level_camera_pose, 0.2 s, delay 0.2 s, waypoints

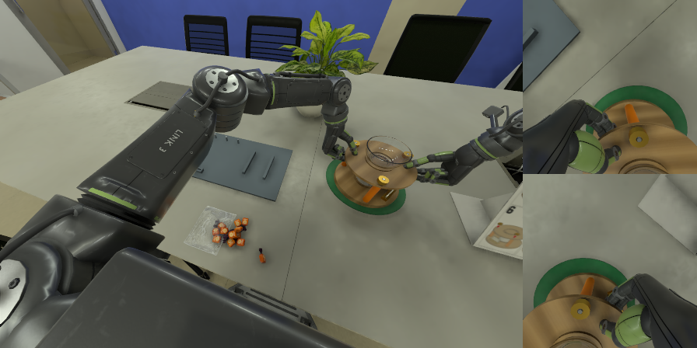R 446 397 347, -79 53 31, 48 85 -20, 5, tips 14 37 124, 23 58 126, 5 57 125, -10 43 56, -22 42 51. L 289 398 410, 79 52 -32, 49 -85 -19, 5, tips 16 -36 124, 25 -57 126, 7 -56 124, -10 -43 56, -22 -42 51. Base. Head 20 50. Camera 511, 0 77 64, 100 0 0
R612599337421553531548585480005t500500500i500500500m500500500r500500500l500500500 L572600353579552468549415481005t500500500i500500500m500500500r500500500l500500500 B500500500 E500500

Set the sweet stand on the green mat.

R611599337421553531549585480006t500498500i500502500m500502500l501499500 L572600352579553468549415481006t500502500i500498500m500498500l501501501 E500498
